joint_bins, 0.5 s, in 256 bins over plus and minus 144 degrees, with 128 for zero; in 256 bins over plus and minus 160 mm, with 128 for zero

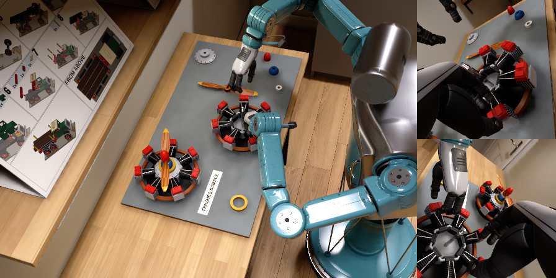R joints 118 61 -86 113 101 -66 6, 498 -198 214, 0 0 -100, 66 76 0, 40, tips 15 19 125, 21 74 125, 4 74 126. L joints 86 17 -68 107 67 -76 19, 465 -55 118, 1 0 -100, -41 91 -1, 27, tips 14 -26 124, 21 -68 126, 4 -68 126. Torso joints 212. Base. Camera 491 908 1427, 8 -59 -81, -100 -3 -7

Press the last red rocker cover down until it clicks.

128 128 128 128 128 128 128 105 128 128 128 128 128 128 128 128 128 128 125 127 123 128 129 127 77 128 128 128 128 128 128 128 128 128 128 128 128 128
